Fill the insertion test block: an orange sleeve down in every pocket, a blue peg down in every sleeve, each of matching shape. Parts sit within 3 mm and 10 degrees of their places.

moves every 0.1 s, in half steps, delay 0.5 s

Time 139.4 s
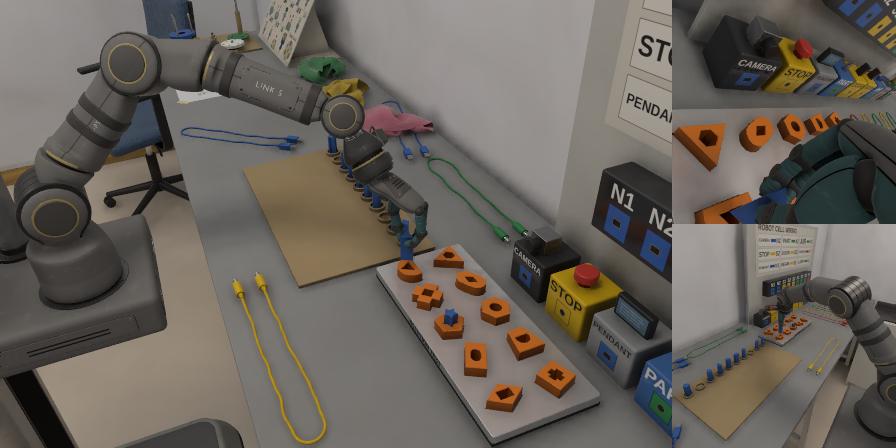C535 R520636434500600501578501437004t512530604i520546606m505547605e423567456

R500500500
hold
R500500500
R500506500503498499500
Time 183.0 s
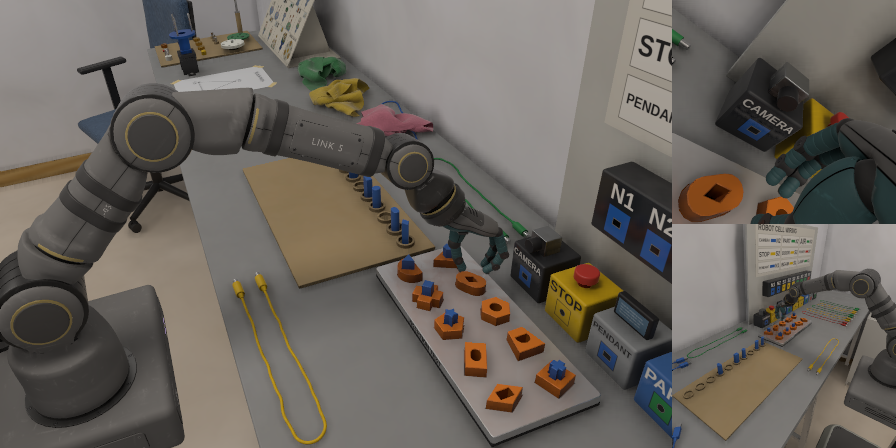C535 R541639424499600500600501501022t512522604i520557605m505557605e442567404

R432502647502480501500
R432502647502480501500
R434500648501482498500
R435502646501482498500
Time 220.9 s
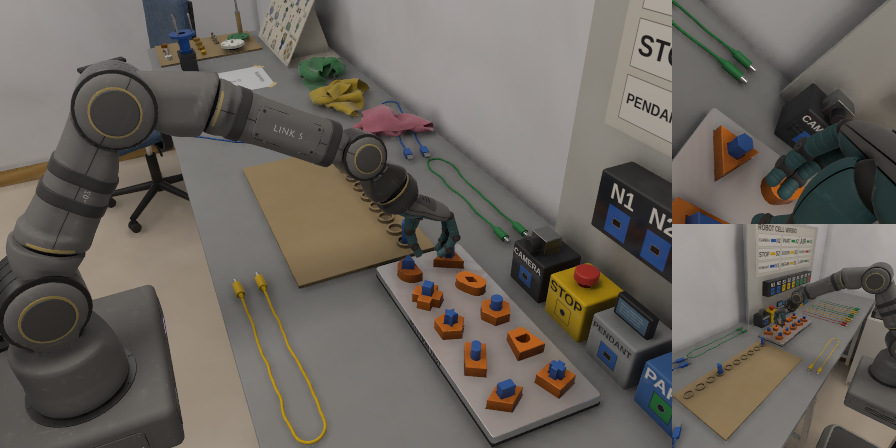C535 R527640435500600500599500517021t513523604i519556605m505556606e434561403

hold
hold
R500498500
hold
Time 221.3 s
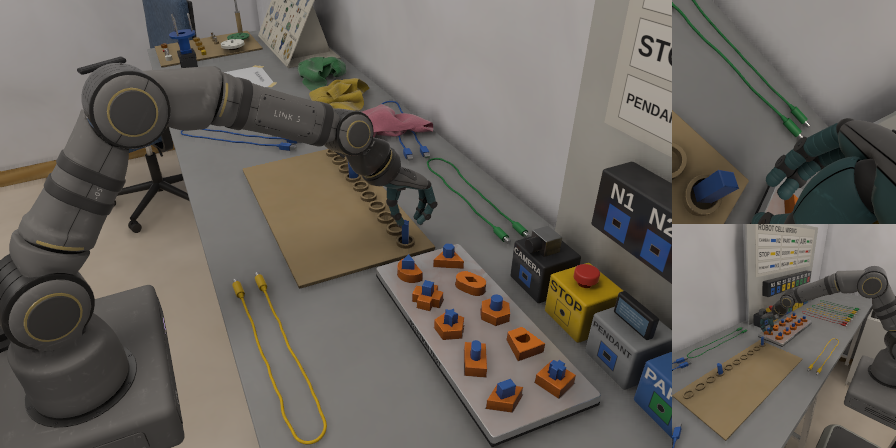C535 R522640456500600499595500532020t513523604i519556605m505556606e435564409

hold
hold
hold
R502498496
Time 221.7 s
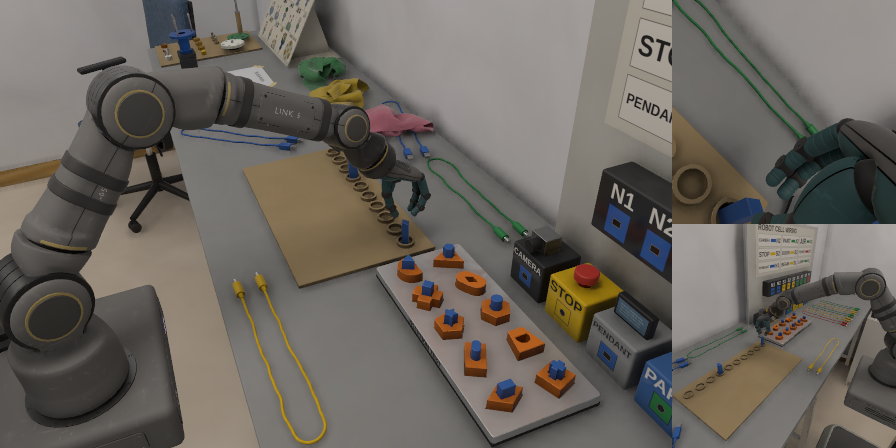C535 R521640460500600500594501534020t513523604i519556605m505556606e435565410

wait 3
R500516500
R500532500501500498500
R500542500
R501540498
R501528498
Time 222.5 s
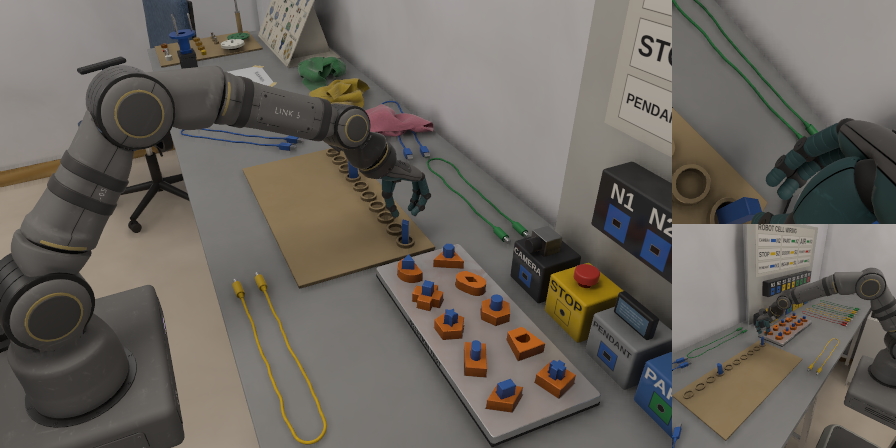C535 R521640459500600500594501534020t513523604i519556605m505556606e435565410

hold
hold
hold
hold
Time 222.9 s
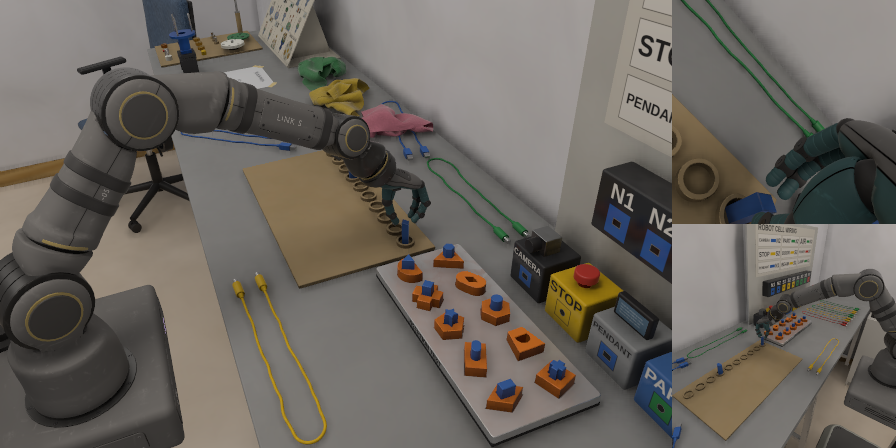C535 R521646460500600500594500534020t513523604i519556605m505556606e436567411

Rt500504500i501496500m500494499
hold
Ri500495500
Rt500503500i500495500m500495500
Rt500503500i500495500
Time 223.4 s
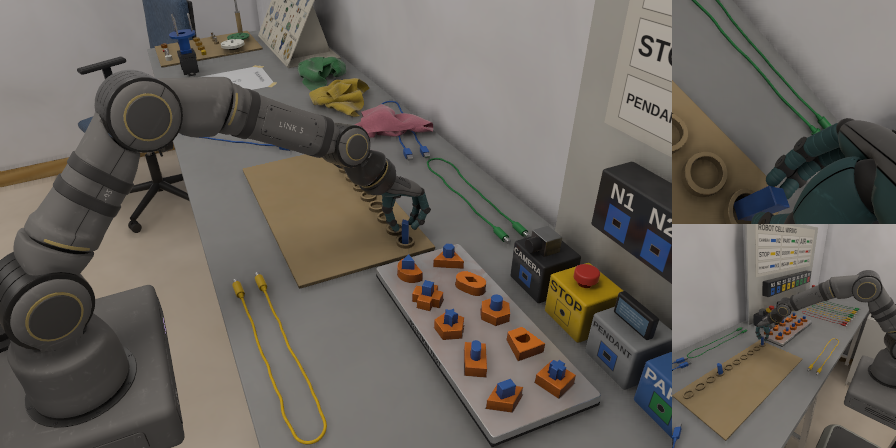C535 R521648459500600500594500534020t513523604i519556605m505556606e437567412

Rt500503500i500495500m500496500
Rt500499500i500495500
Rt500503499i499499499m500499499
Rt501508498i499498499m500498499
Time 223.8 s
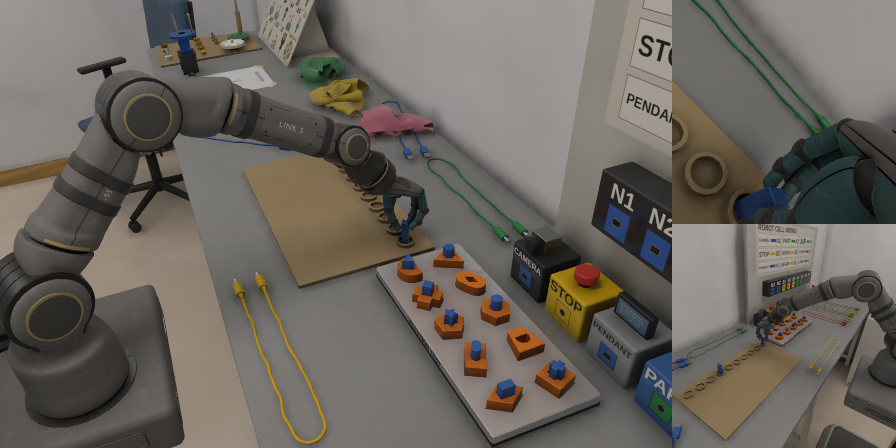C535 R521648459500600500594500534011t513527604i520551605m505550605e437567412

Rt501512496i499497498m500497498
Rt501511497
Ri499494498m499495498
hold
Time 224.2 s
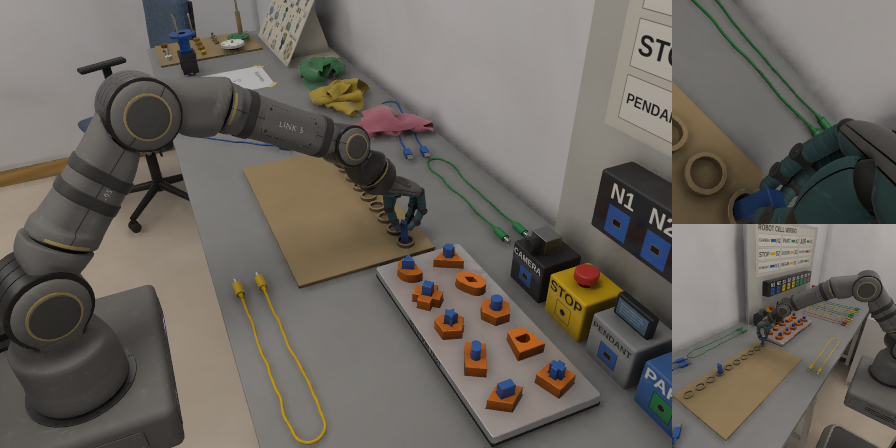C535 R521648459500600500594500534008t513526604i520547606m505547605e437567412

Rt501507498m500496499
Rt500506498i499495498m500498499
hold
R501496498
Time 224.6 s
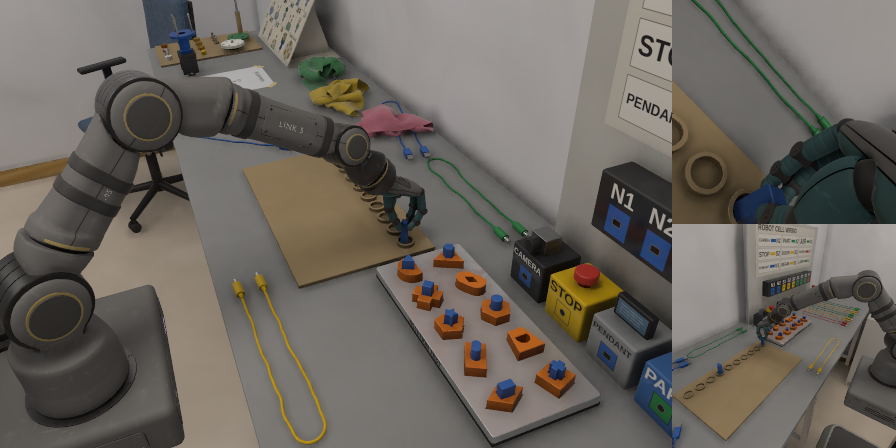C535 R521648459500600500594500534006t513530604i521548605m505547605e437567412

R501476498
R501450498500498500500
R507416490500494500500
R514400476500488500500
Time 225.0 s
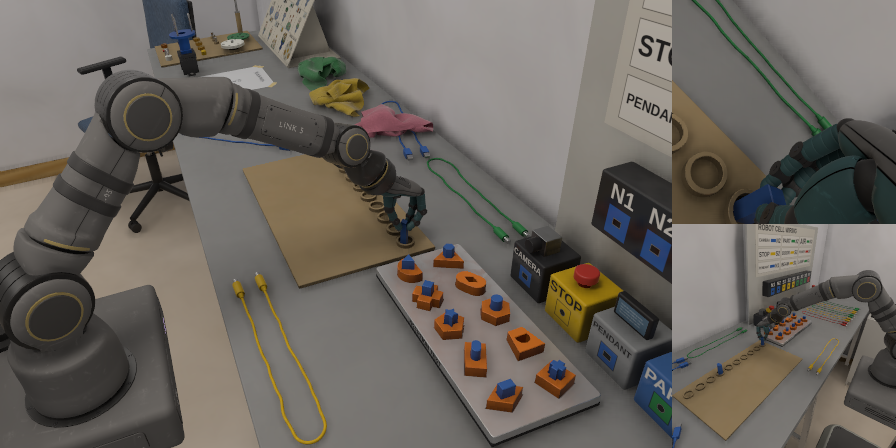C535 R521648459500600500594500534006t513529604i521548605m505546605e437567412

R537422442502470501500
R558458408502452501500
R575486383503438499500
R582500373503432499500t501508498i498495498m500497499
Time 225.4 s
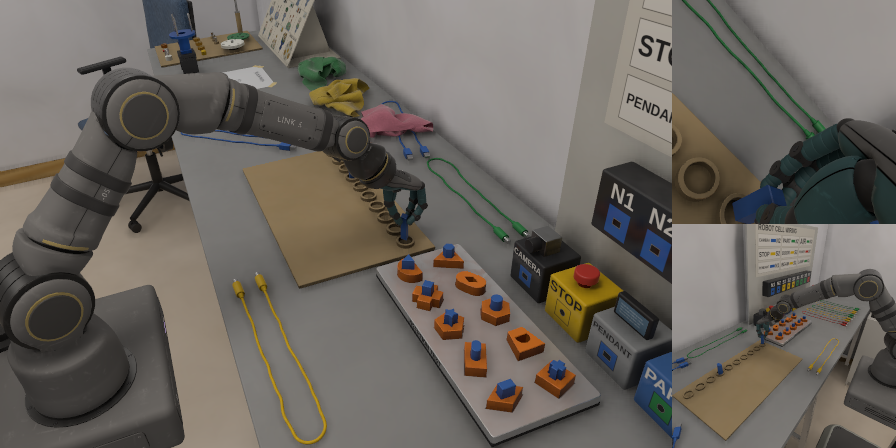C535 R522641459501600500594500535006t512529604i521548605m505546605e435565410

R582504373505432498500t501509497i498494498
R579508380507436499500t502510497
R562518401507450499500
R541528429505464498500
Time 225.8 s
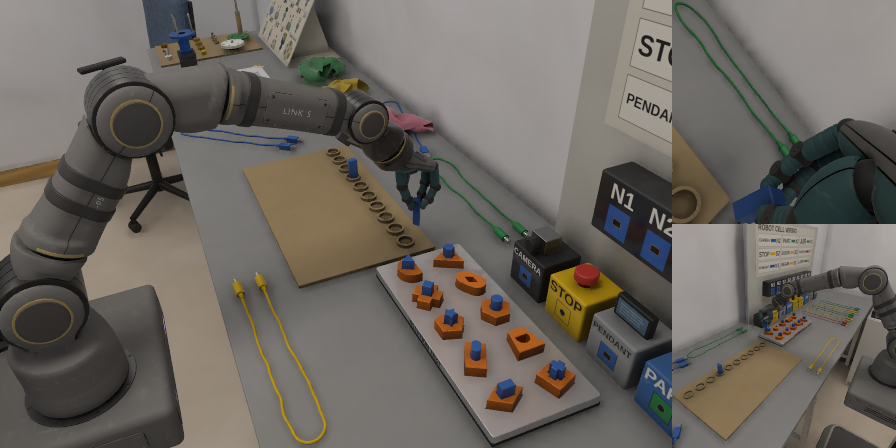C535 R529632447500600500583500555006t512529604i521548605m505546605e441564397

R521526461t501509497
hold
hold
R501500498
